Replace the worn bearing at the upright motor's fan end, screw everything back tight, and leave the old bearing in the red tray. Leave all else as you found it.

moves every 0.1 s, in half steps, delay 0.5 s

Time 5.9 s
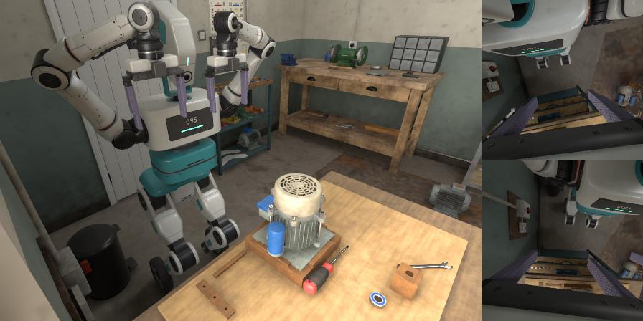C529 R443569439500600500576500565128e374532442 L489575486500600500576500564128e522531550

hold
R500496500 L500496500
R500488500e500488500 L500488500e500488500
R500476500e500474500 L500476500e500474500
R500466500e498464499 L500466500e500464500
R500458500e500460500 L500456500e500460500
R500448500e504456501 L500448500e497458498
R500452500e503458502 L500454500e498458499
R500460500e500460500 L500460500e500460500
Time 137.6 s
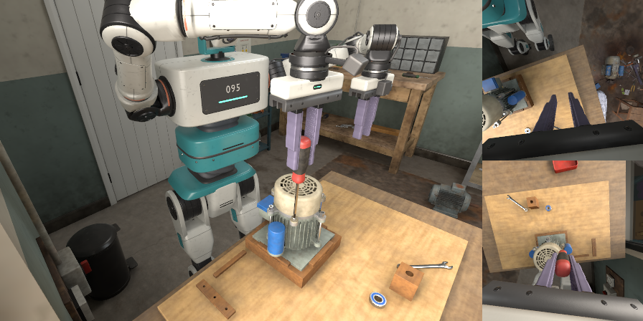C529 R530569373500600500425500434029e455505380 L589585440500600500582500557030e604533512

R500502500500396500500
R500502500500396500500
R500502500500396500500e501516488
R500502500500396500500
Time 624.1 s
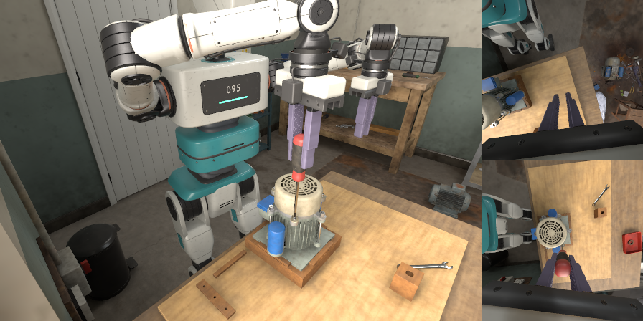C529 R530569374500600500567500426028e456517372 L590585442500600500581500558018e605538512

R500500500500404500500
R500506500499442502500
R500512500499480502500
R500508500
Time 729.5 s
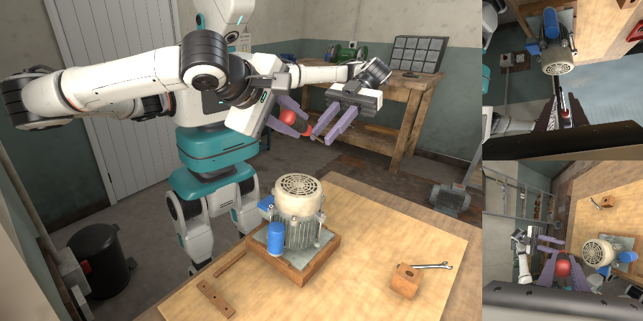C529 R530553385561557555458582461028e417531363 L546568399434544439568500427030e607553512

hold
R500500500501500498524
L502500501500500500500
hold
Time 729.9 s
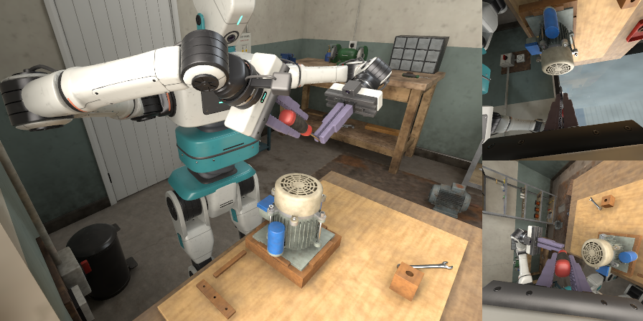C529 R531553385561557555458582461028e418531363 L546568399434544439568500426005e607553512

hold
hold
R500500500
R498498499
R485484487
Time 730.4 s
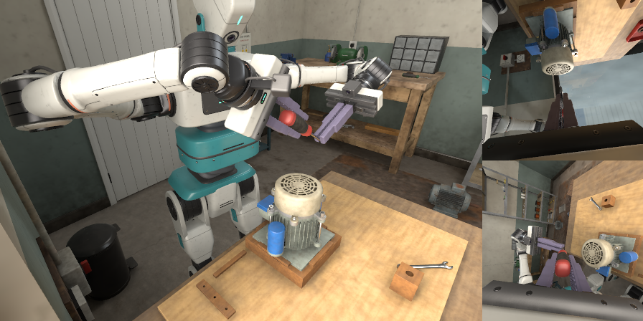C529 R531553385561556556459583462028e417531363 L546568399434544439568500426005e607553512

R469470471
R456462462e477490508 L498498499
R446460459e473488510 L503500495501500498500
R428468463 L522508479513500489500
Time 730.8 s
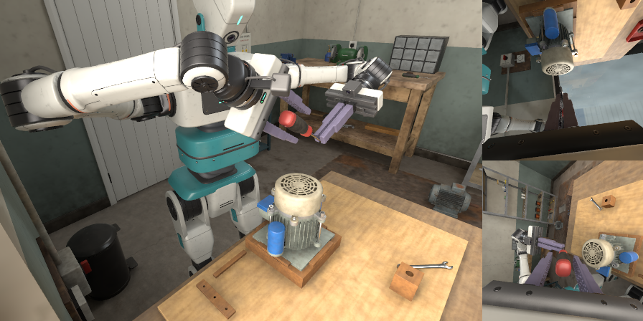C529 R530553385561556556459583462052e417531363 L546568400434544439568500426005e607553512

R413480470 L543518460524498480500
R417492478 L559528444534498473500e496454406
R434498485 L568538438538498468500
R466500493 L565554443535496468500
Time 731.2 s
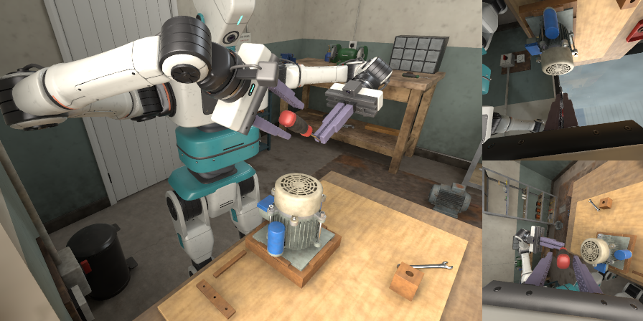C529 R523546379561556555459583462052e412530364 L546568399434544439568500426005e607553512

R491500499 L554570455529496474500
L538578471518498481500
L522584483510498490500e493512475
L509586491503498495500
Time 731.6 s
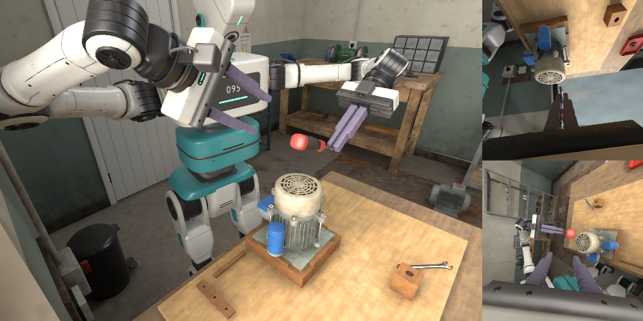C529 R505542373562556555459583462052e401533367 L556572390443566451568504427005e606545492

R499500502 L504584498
L499586502
L499586502
L500584500e502532501
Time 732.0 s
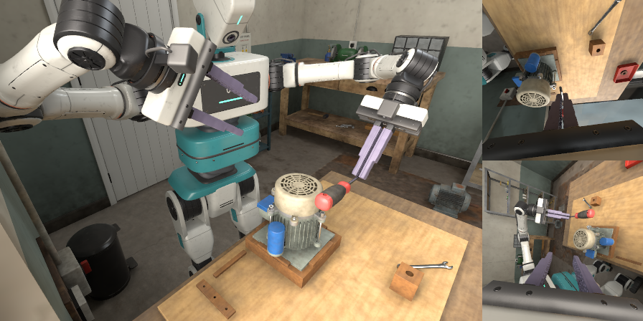C529 R503542372561556555459583462052e400533368 L567588381457583464570506429005e602544479

L500584500
L500584500
L500584500
L500582500
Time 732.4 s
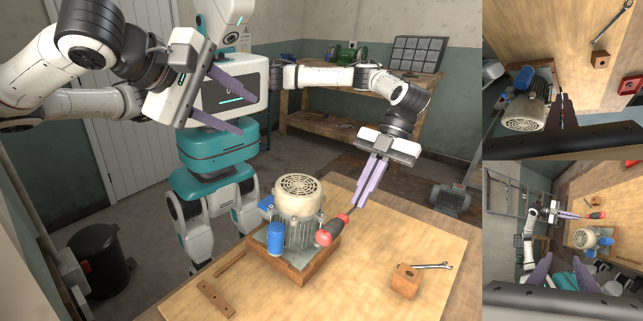C529 R503542373561556556459583462052e400533368 L567607381458584465571506429005e603553479

L499576502e493532495
L500556500
L500534500
L500524500
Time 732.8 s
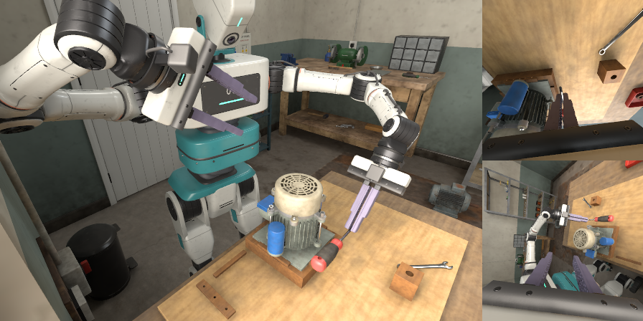C529 R503542373561556556459583462052e400533368 L567626381458584465570506429005e602561478

L500518500
L500510500
hold
hold
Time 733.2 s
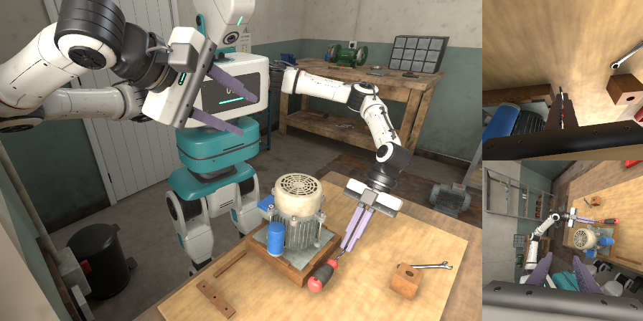C529 R503542373561556556459583462052e400533368 L567641381458584465570505429005e601567477

L500502500500500500510
hold
hold
hold
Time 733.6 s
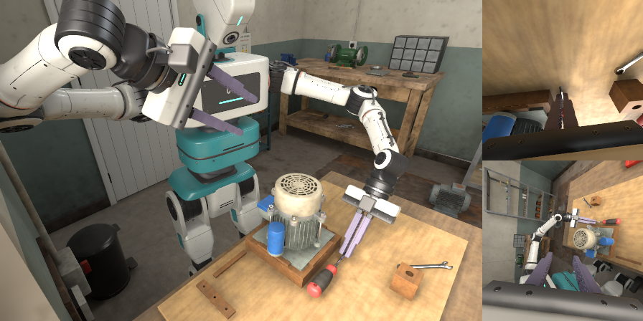C529 R503542373561556556459583462052e400533368 L567644381458584464571505429005e600569477

hold
hold
L500492500
L500474500
L503456502
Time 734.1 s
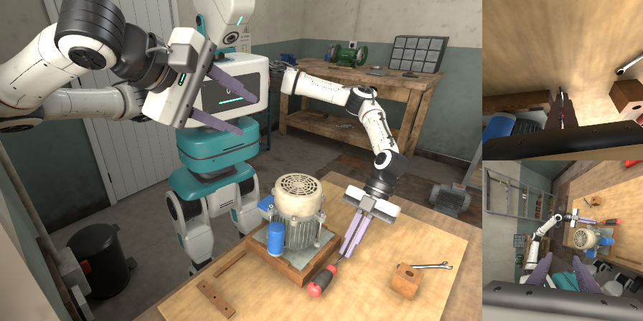C529 R503542373561556556459583462052e400533368 L567644381458583464570505429011e600569477

L507446507
L514432512500500500540e512462518
L521420519500500500540e513458524
L526408526502500501540e513456534
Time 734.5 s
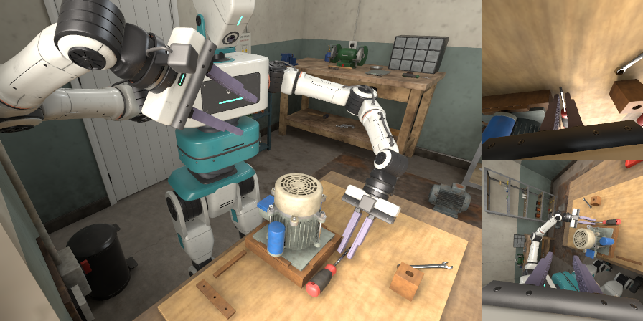C529 R503542373561556556459583462052e400533368 L567643381458584464571505429015e601567478

L526404529502502501540
L528400530500502500540
L528400530500500500524
L525412527
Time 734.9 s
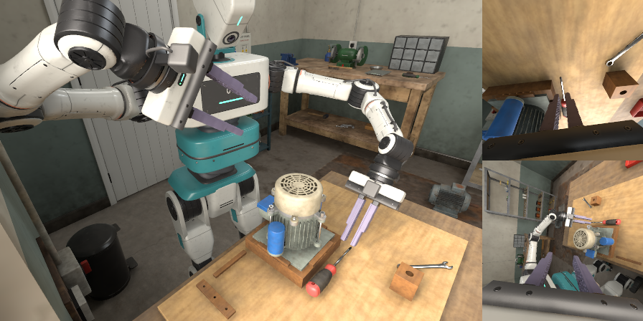C529 R503542373561556556459583462052e400533368 L569629383458584464571505429015e603560482

L519430521e501468516
L512454514
L507480505
hold
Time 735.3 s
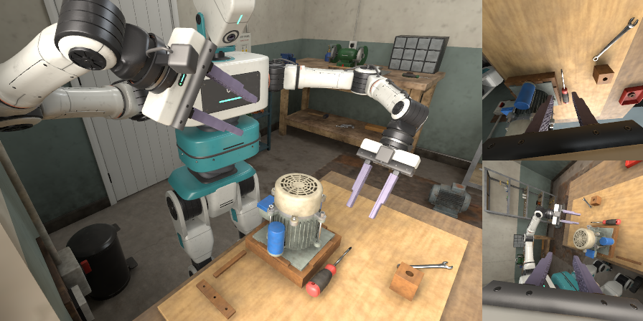C529 R503542373561556556459583462052e400533368 L576608389458584464571505429055e606551489

hold
hold
hold
hold
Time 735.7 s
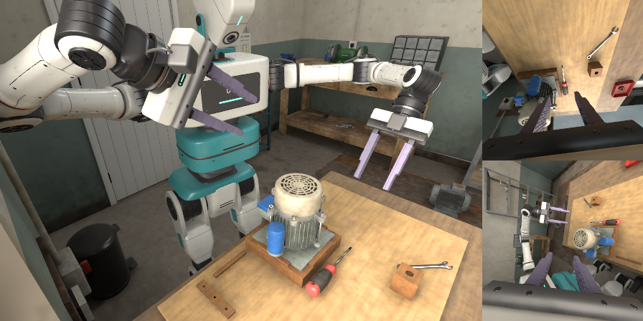C529 R503542373561556556459583462052e400533368 L579594393458584464571505429060e606547492

hold
hold
hold
hold
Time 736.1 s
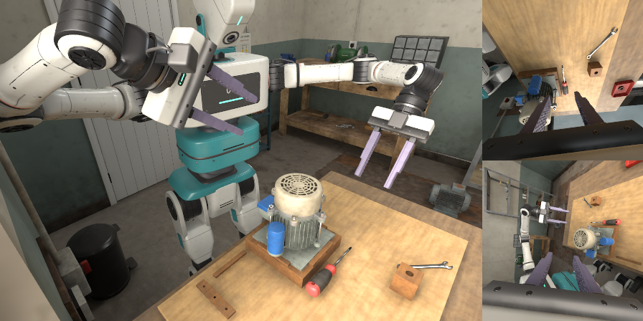C529 R503542373561556556459583462052e400533368 L580594393458584464571505429060e606547492

hold
hold
hold
hold
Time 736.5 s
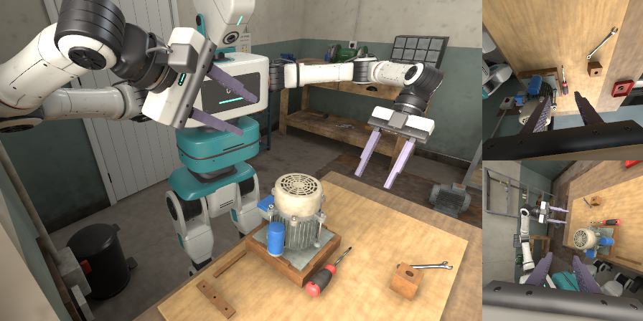C529 R503542373561556556459583462052e400533368 L580594393458584464571505429060e606547492

hold
hold
hold
hold
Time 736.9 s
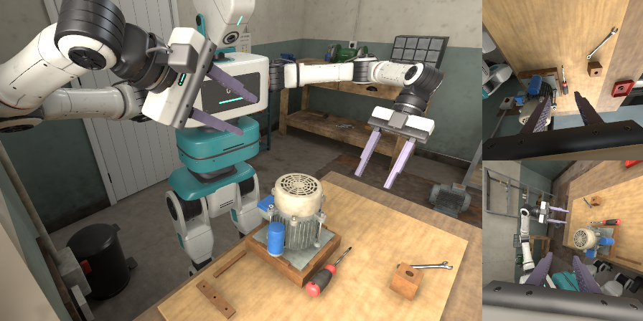C529 R503542373561556556459583462052e400533368 L580594393458584464571505429060e606547492

done
